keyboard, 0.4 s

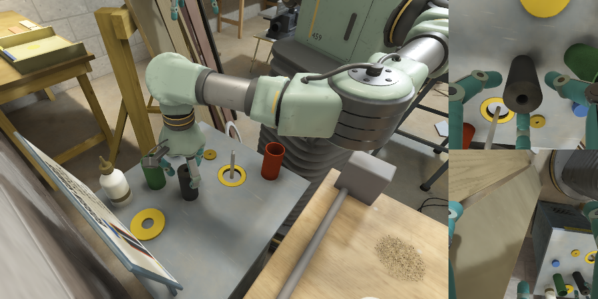R -107 217 863, 0 100 0, 48 0 -88, 142, tips 0 -82 147, 71 41 147, -71 41 147. L -83 431 357, -1 100 0, -100 -1 3, 57, tips 0 37 147, 32 -18 147, -31 -18 147. Base. Camera 523, 1 71 71, 100 -1 0

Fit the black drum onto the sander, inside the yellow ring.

L> f1 x6 thumb 0 -4 0 index -4 2 0 middle 4 2 0
